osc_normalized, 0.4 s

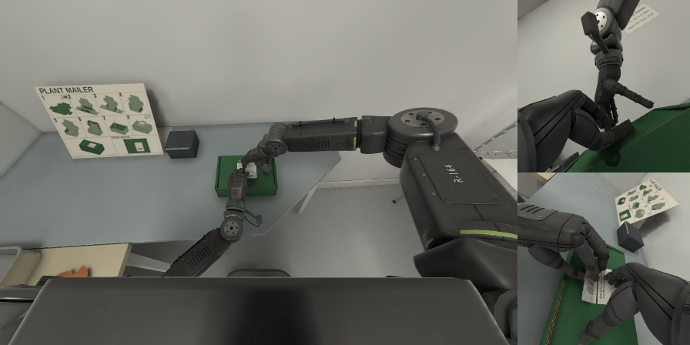R 495 13 98, -6 -13 -99, 43 89 -14, 81, tips 13 -11 103, 18 89 104, 3 89 105, -11 90 102, -23 86 87. L 465 45 107, 84 -16 -52, -53 -6 -85, 11, tips 12 -25 104, 18 -47 106, 3 -50 104, -11 -50 101, -24 -49 92. Base. Head 0 56. Camera 123 -1 638, 56 0 -83, 0 -100 0

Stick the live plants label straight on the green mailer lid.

[0.003, -0.004, -0.002, -0.007, -0.002, 0.006, -1.00, 0.000, 0.000, 0.000, 0.000, 0.000, 0.000, 0.000, 0.000, 0.000, 0.000, 0.000, 0.000, 0.000, 0.000, 0.000, 0.000, 0.000, 0.000, 0.000, 0.000, 0.000, 0.38, 0.000, 0.018, -0.004, 0.000, -0.006, -0.006, 0.000, -0.011, 0.000, 0.000, -0.008, 0.006, 0.003, -0.018, 0.000, 0.000, 0.000, 0.000, 0.000, 0.000]
